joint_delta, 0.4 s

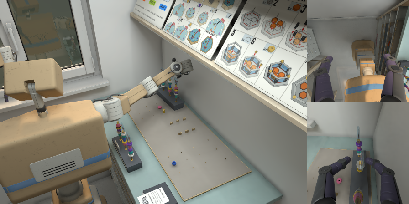R joints 75 53 60 42 21 -102 -3, 396 -773 202, 78 7 -62, 5 -100 -6, 36, tips 0 -27 146, 0 27 146. L joints 157 -8 -144 77 -35 76 -88, 397 98 321, 0 0 -100, 0 -100 0, 126, tips 0 75 146, 0 -74 147. Torso joints 473. Base. Camera -926 -87 1001, 77 -32 -56, -42 -91 -5

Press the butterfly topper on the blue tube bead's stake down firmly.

R543520442515497454528501t500499500i500500500 B500500500
